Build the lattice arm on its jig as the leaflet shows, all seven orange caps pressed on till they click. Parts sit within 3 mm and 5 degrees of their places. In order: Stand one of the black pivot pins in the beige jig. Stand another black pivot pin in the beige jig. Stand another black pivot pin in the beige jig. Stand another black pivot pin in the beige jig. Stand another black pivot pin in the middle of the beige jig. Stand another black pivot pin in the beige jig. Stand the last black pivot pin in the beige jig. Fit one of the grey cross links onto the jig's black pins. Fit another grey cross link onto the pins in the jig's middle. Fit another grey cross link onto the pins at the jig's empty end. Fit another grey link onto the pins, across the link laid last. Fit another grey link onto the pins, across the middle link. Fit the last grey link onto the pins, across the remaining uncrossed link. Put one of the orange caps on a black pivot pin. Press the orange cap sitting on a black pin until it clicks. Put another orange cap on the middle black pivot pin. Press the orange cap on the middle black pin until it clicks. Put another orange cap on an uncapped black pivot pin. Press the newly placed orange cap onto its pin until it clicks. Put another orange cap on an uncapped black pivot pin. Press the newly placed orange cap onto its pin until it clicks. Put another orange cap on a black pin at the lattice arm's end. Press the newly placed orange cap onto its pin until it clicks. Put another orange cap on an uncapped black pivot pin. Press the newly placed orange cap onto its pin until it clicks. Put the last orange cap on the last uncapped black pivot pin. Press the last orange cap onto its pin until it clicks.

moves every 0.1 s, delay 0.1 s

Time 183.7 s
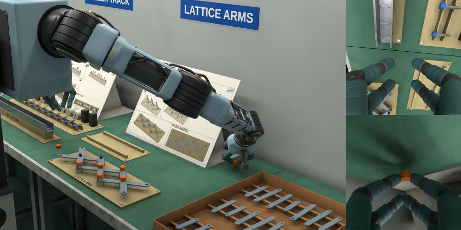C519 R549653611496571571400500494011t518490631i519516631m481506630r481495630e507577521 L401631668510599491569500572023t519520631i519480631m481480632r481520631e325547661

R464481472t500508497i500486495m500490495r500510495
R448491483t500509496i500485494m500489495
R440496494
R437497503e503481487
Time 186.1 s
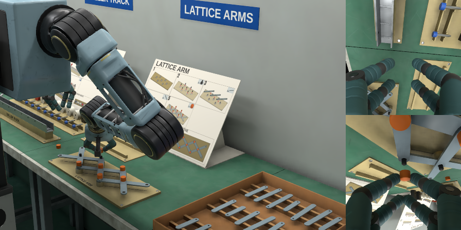C519 R443644610495571571400500493012t518489631i519517632m481507630r481494630e489597509 L401631668510599491569500572023t519520631i519480631m481480632r481520631e326547661

hold
R501502499
R501505499
R501507499
R501507499
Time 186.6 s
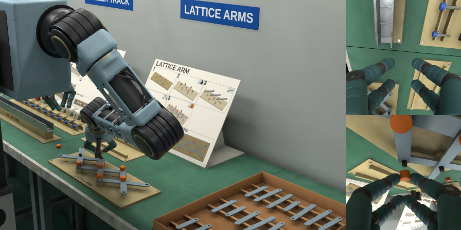C519 R443645611495571571400500493012t518489631i519517632m481507630r481494630e489597509 L400631668510599491569499572023t519520631i519480631m481480632r481520631e326547661

R501506499
R500506499
R500506499
R500506498
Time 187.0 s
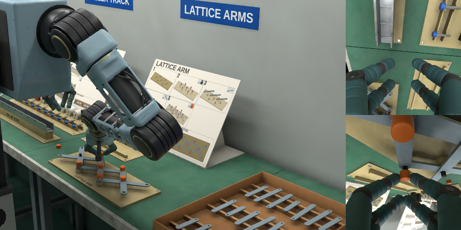C519 R444648611495571571400499493012t518489631i519517632m481507630r481494630e489598509 L400631668510599491569499572023t519520631i519480631m481480632r481520631e326547661

hold
hold
R500500499
hold
